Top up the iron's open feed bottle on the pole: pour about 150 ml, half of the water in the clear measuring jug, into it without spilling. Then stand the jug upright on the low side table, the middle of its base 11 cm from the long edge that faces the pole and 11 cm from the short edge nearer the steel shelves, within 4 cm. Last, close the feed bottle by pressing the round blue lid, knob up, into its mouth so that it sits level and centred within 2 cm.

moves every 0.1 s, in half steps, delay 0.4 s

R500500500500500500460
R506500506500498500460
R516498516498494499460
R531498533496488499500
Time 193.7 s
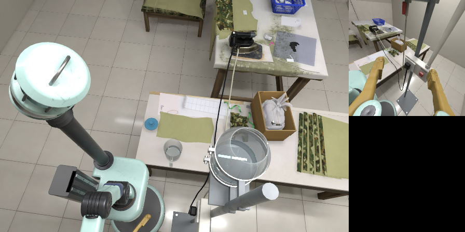C563 R491705246576537554552515416100e448671264

R547498551492484498500
R558498569490480497460
R560496582491476495476
R557498592491476495500
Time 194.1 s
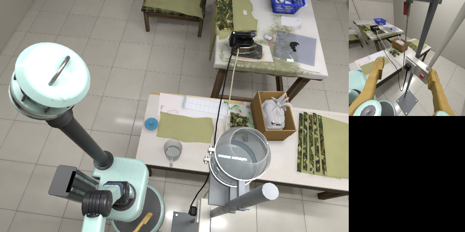C563 R493704248574538556555514418095e449671265

R554500595492476493500
R548500598494476494500
R546502599496478494500
R543504600497480495500
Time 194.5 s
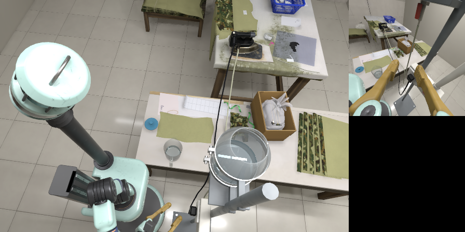C563 R505704264565540564568507427038e451669272

R542504599499482496500
R537504600499484496500
R532506603499488496500
R528504603501490498500
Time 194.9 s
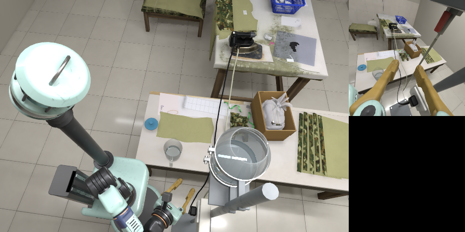C563 R515705285555541572579501439038e450669279

R521504605503494499500
R514506605502498501500
R509506604501500503500
R510508600501502504500
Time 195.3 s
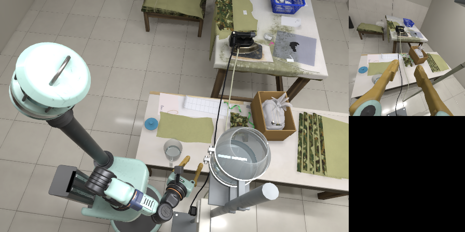C563 R522706304548541577585499447038e449669279

R512514599500506506500
R514520599499512508500
R516526600499516508500
R511534596499518510500
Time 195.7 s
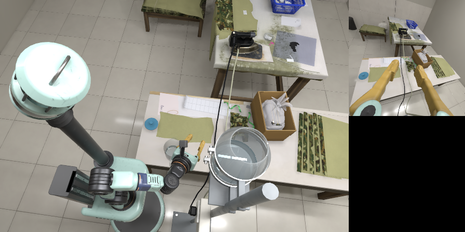C563 R526707329545542579587500450038e450669280

R505542590498520512500
R495550580498524514500
R484560570497528516500
R470568553496530518500
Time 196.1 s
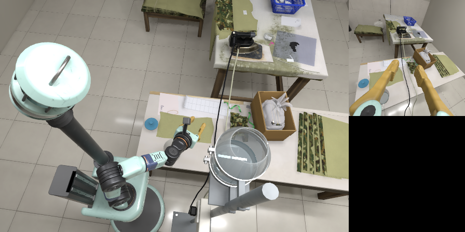C563 R529713350549546574582505442038e456669283

R464570539495532515500
R460568525496532513500
R456566513494534511500
R453566502493536510500
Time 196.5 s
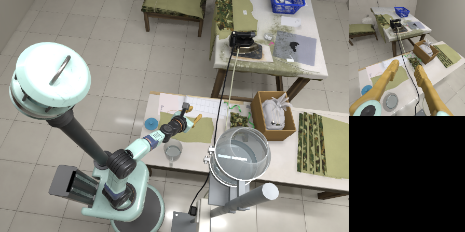C563 R527725367557553563569511428038e462672293

R452564491493536508500
R452558478492536504500
R453552468492536499500
R456546461492536498500
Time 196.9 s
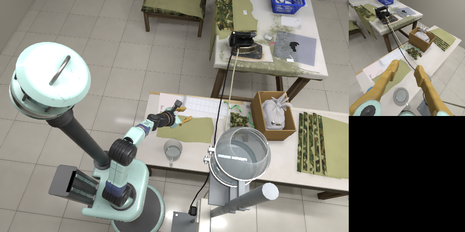C563 R518739371565561545548514413038e462676304

R458540455493536496500
R460532449492536493500
R461526443490536491500
R465520440492534487500
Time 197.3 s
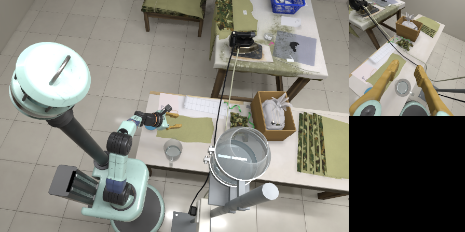C563 R509750367573564526526510404038e457681313

R465514438492532485500
R469508440493530483500
R473502445493528483500
R481500456494522486500
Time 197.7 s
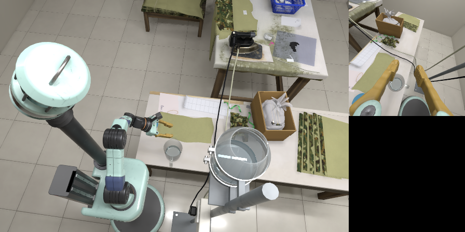C563 R500757355581559500497503400038e451686319

R487500469495514490500
R493500481497508495500
hold
hold
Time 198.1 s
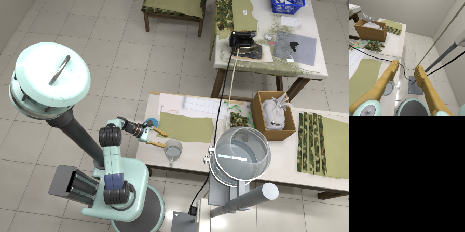C563 R493758344586547480477501403038e446690323

hold
hold
R500506500e500508500
R500516500e500518500
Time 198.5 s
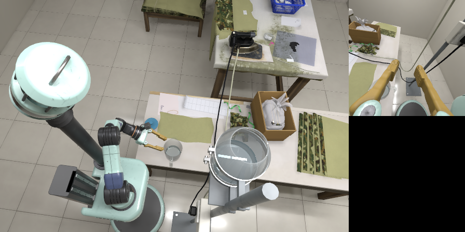C563 R492758340586544475472500404038e444692324

R500524500e500526500
R500532500e500534500
R500540500e500542500
R501546498e499548502
R501552498e501550504
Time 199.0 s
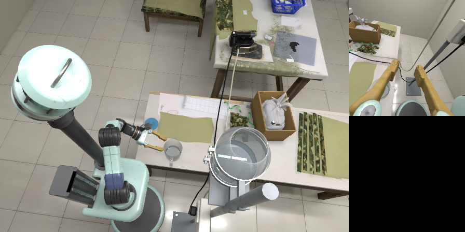C563 R492761340586544475472500404038e444694324

R500554500e500552506
R500548500e499548504
R498542499e500542500
R498540499e500542500
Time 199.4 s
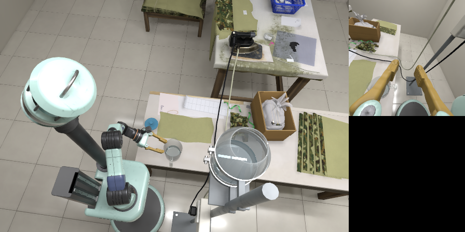C563 R492770340586544475472500404038e444702324

R500542500e500544500
R501544498e500546500
R501544498e500546500
R500544500e499546502
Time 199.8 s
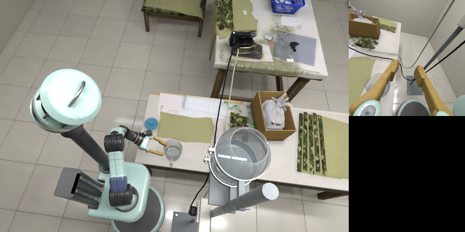C563 R492780340586544475472500404038e444712325

R500542500e499544502
R500540500e500542500
R500542500e500544500
R501544498e499546502
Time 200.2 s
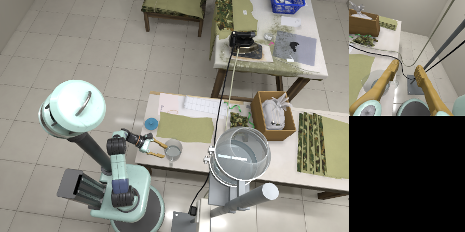C563 R492790340586544475472500404038e444721325

R501542498e499544502
R500540500e500542500
R500540500e500544500
R500542500e500544500
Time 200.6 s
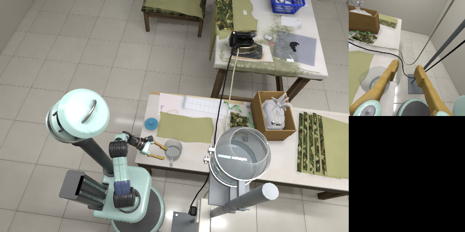C563 R492799340586544475472500404038e444731325

R500542500e500544500
R500544500e499546502
R501546498e499546502
R501544498e499544502
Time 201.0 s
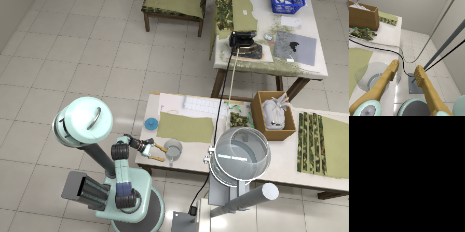C563 R492808340586544475472500404038e444740325

R500540500e500542500
R500540500e500542500
R498540499e500542500
R500540500e500542500
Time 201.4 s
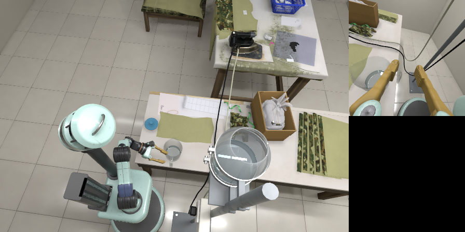C563 R492818340586544475472500404038e444749325

R500536500e501540498
R500528500e501534496
R501518498e501524498
R501510498
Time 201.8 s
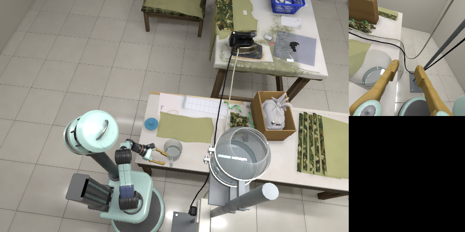C563 R492826340586544475472500404038e444758325

hold
hold
hold
R500508500497500495500
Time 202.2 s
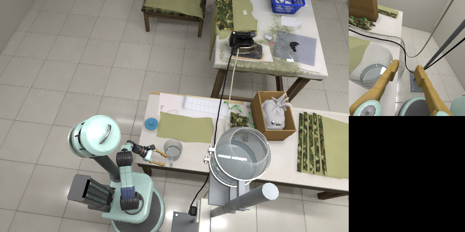C563 R492831340586544475472500404038e444765324

R502520501497500491500
R504536501495500484500
R506548500495500477500
R508558501492500472500
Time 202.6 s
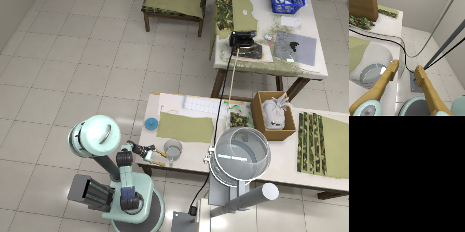C563 R492832340586544475472500404038e444765324

R510564501491498470500
R510566503491498470500
R508560501492498472500
R518546495494498479500
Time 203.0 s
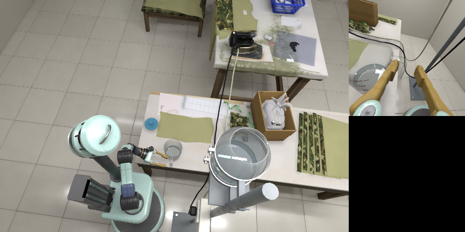C563 R493840340592530473472500404038e442775330

R528530492497498489500
R530518491
R526508491
R516502495
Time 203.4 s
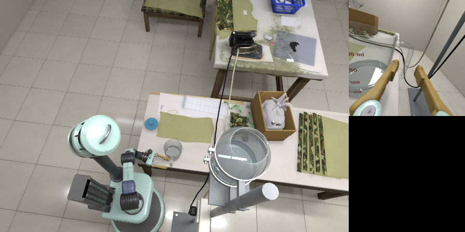C563 R495853341596507473473500404038e441801334

R504500499500500500500
hold
R500500500500500500462
hold
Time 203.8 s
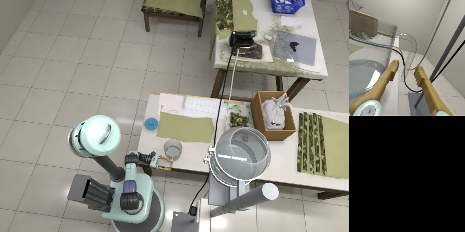C563 R501856339596504473473500404038e445807334

hold
hold
hold
hold
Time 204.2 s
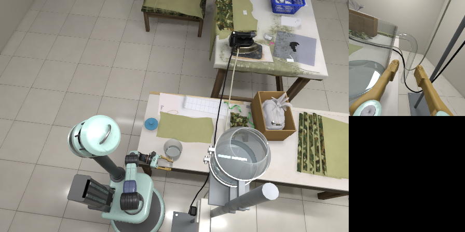C563 R501856339596504473473500404038e446807334

hold
hold
R500492500500500500500
R500482500503500499500
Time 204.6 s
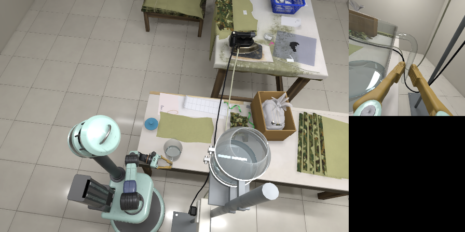C563 R501856339596504473473500404009e446807334

R498468499507500498500
R498452499510500495500
R501436498510500495500
R503424497508500496500
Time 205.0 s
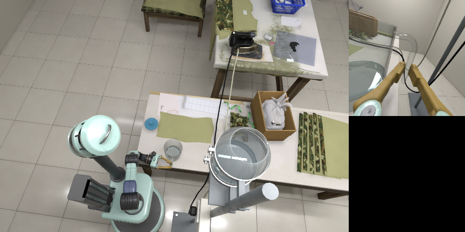C563 R501855339596504473473500404009e446807334

R506412494
R512404489
R518396483
R523392480
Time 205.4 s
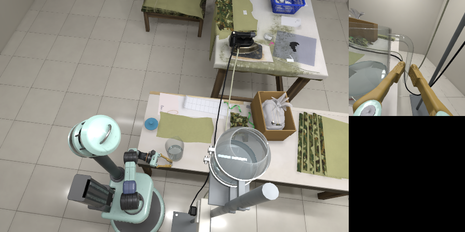C563 R502844339596504474474505404010e446797335

R524392476
R524392476503500497500
R524394472
R521394469
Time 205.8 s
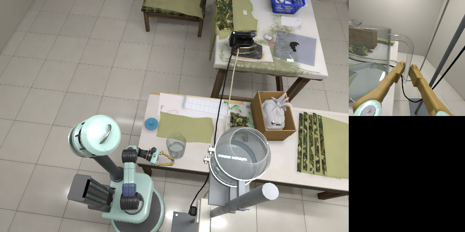C563 R505824336596505474474505404010e448777331

R520394464
R520394462
R522394465
R522394471
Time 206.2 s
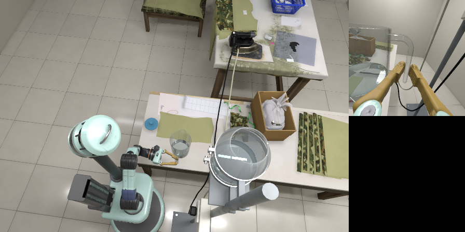C563 R510802331596505474474505404010e451758319

R525392481504498495500
R528392490
R530396497
R530402503501498496500
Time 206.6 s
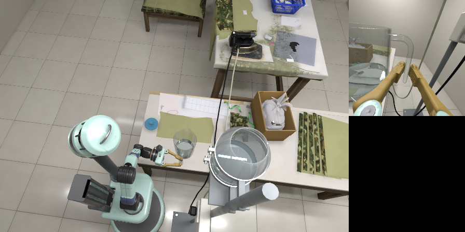C563 R515779324596505474474505404010e452746301

R529414507
R527428509
R522442509
R518454510
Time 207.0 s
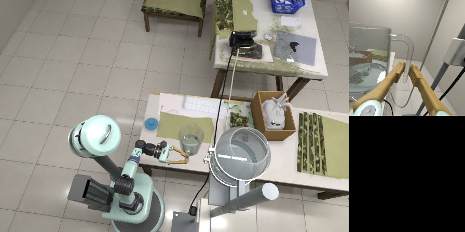C563 R521757322597505475474506404010e451743289

R514468509
R509480505
R504490501
hold
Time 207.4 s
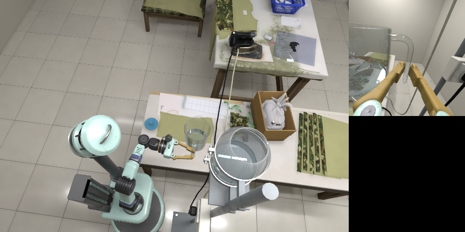C563 R527743323597504475475506403010e452743289

hold
hold
R498496499
R498492499
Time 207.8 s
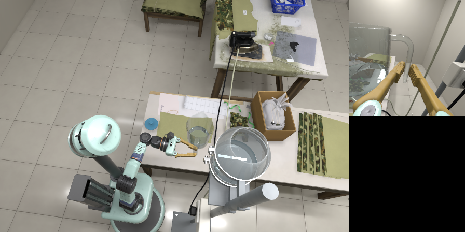C563 R529740324597504476475505403010e453743291

R498486499e499488497
R498478499e499478497
R498472499e499470497
R499466497505500497500e501468498
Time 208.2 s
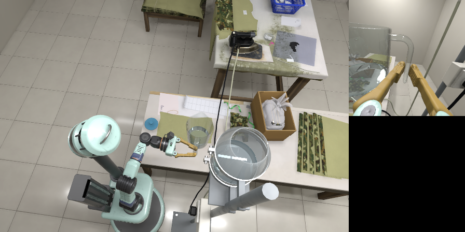C563 R529739324597504476475506403010e453743291

R501460498e501462498
R500454500e500458500
R498448499e500456500
R498446499e500456500
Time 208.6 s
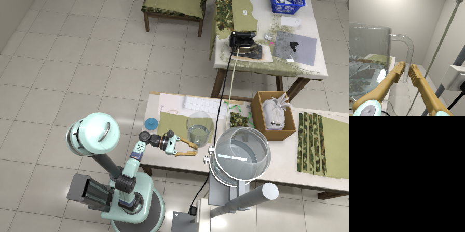C563 R529735325597504476476506403010e453739291

R499446497e500456500
R499452497e500456500
R498454499e501456498
R498454499e500456500
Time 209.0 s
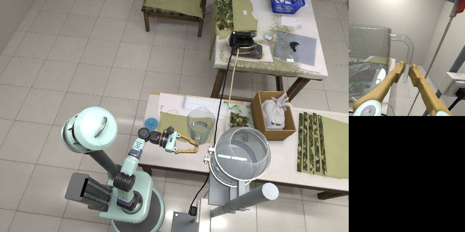C563 R529725325597503476476507403010e453731291

R498454499e500456500
R499454497e501456498
R499454497e501456498
R499456497e501456498
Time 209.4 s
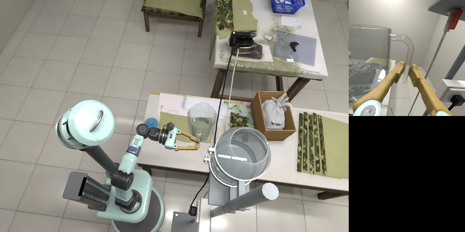C563 R529715325597503476476507403010e453721291

R498454499e500456500
R500452500e500456500
R500454500e500456500
R499454497e501456498
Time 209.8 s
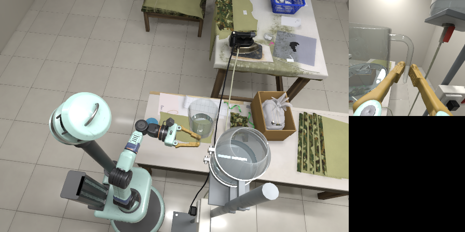C563 R529705324597503476476507403010e453712291

R499454497e499456497
R498452499e500456500
R498454499e500456500
R498454499e499456497
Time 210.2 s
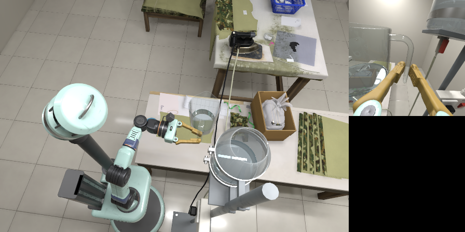C563 R529696325597503476476507403010e454703291

R499454497e499456497
R499456497e499456497
R499456497e500456500
R498452499e500456500
